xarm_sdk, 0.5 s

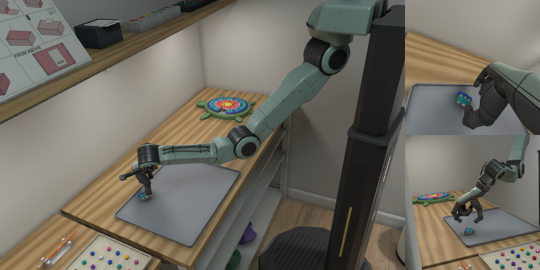R 554 512 59, 3 -1 -100, 91 -42 3, 35, tips 20 19 135, 21 94 137, 7 52 89, -13 49 80. Base. Camera -294 1056 893, 57 -62 -53, -77 -63 -9
arm.set_servo_cartesian([554.5, 512.5, 59.4, 178.3, 0.0, 65.4])
arm.set_gripper_position(259)
arm.move_thumb(20.1, 18.7, 135.4)
arm.move_index(20.6, 93.7, 136.6)
arm.move_middle(7.3, 52.0, 89.2)
arm.move_ring(-13.5, 48.6, 79.7)
base.move(0.0, 0.0, 0.0)

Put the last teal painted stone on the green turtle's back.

arm.set_servo_cartesian([554.9, 512.5, 49.4, 178.3, -0.1, 65.3])
arm.set_gripper_position(262)
arm.move_thumb(19.9, 18.5, 136.0)
arm.move_index(20.5, 94.2, 136.6)
arm.move_middle(7.3, 52.0, 89.3)
arm.move_ring(-13.5, 48.6, 80.1)
base.move(0.1, 0.0, 0.0)
